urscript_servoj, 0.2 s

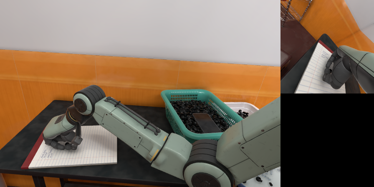R joints -67 26 84 0 -71 -24, 336 625 9, 25 -2 -97, 6 100 -1, 0, tips 22 44 129, 25 64 131, 8 53 78, -13 51 70. Torso joints 546. Camera -137 355 470, 90 3 -43, 5 -100 5
servoj([-1.1775, 0.4612, 1.4677, 0.0083, -1.2469, -0.4242])
rq_move(255)
set_thumb([0.022, 0.044, 0.129])
set_index([0.025, 0.064, 0.131])
set_middle([0.008, 0.053, 0.078])
set_ring([-0.013, 0.051, 0.070])
set_torso([0.546])

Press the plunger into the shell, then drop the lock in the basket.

servoj([-1.1677, 0.4632, 1.4673, 0.0386, -1.2494, -0.4689])
rq_move(254)
set_thumb([0.023, 0.049, 0.127])
set_index([0.026, 0.060, 0.129])
